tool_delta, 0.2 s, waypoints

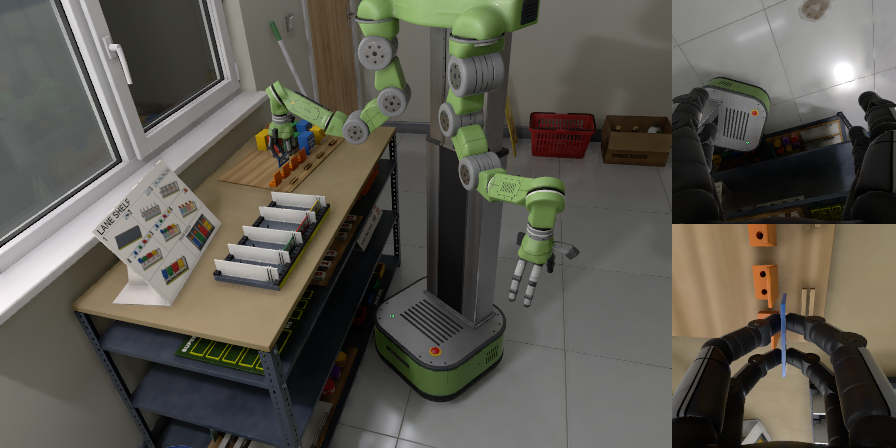R -292 836 1731, -10 99 6, 90 11 -42, 0, tips 19 -6 146, 18 7 146, -18 7 146, -18 -7 146. L 404 868 947, 0 100 0, -64 0 -77, 126, tips 18 74 147, 18 -74 147, -18 -74 147, -18 74 147. Base. Camera 957, -6 56 83, 99 10 0

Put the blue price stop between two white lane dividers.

R435506498499499499500t500516491i500477487m500477488r500520489 L500500500500500500500 B500500500
